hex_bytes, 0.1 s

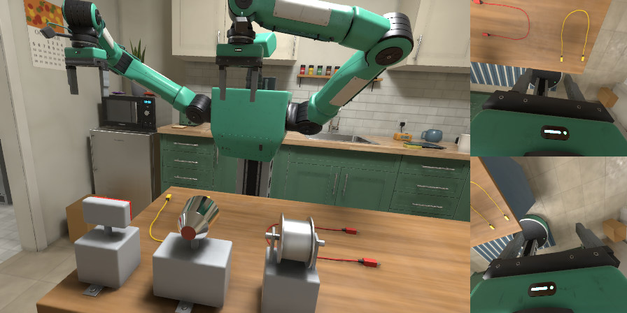R -444 14 735, 0 100 0, -95 0 31, 110. L 6 0 620, 0 100 -1, -98 0 20, 67. Base. Camera 332, 2 25 97, 100 -6 0

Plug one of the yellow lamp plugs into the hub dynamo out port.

8008008008008008000007EB82587880582F686AB2800800800
